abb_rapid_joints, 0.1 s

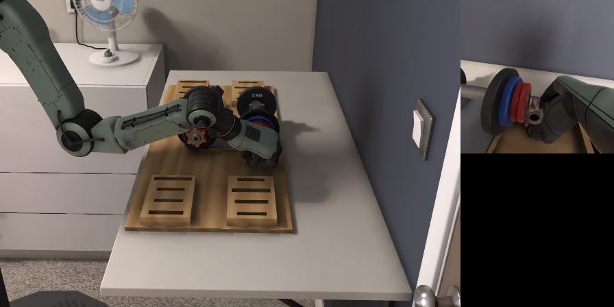R joints 48 19 96 28 -78 7, 591 -351 31, 33 37 -87, 75 -66 0, 23, tips 20 26 148, 20 82 150, 8 53 88, -13 48 79. Torso joints 668. Base. Camera -144 -1385 738, 46 75 -48, 85 -52 1
MoveAbsJ [47.9,19.4,95.5,28.4,-78.0,7.1], vmax, fine, tool0;
g_MoveTo 22.6;
Set_thumb [19.7,25.6,148.5];
Set_index [20.0,81.9,149.8];
Set_middle [8.3,52.7,88.5];
Set_ring [-13.2,48.2,78.6];
Set_torso [667.5];
Set_base [0.0,0.0,0.0];

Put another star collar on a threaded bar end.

MoveAbsJ [47.9,19.4,95.8,28.3,-78.2,7.2], vmax, fine, tool0;
g_MoveTo 5.8;
Set_thumb [22.7,54.2,140.6];
Set_index [24.4,54.1,140.4];
Set_middle [8.3,52.2,84.7];
Set_ring [-13.2,48.2,74.7];
